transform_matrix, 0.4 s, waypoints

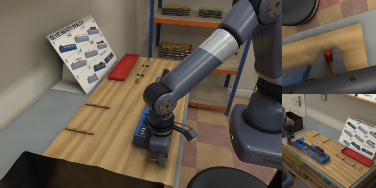R 413 315 887, -12 0 -99, 0 100 0, 16. Base. Camera 381 759 1408, 20 -82 -54, -97 -25 2
matrix: -0.993 -0.004 -0.117 0.413 -0.003 1.000 -0.004 0.315 0.117 -0.004 -0.993 0.887; gripper: 0.016
base: 0.000 0.000 0.000

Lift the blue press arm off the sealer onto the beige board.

matrix: -0.993 -0.004 -0.117 0.413 -0.003 1.000 -0.005 0.315 0.117 -0.004 -0.993 0.886; gripper: 0.034
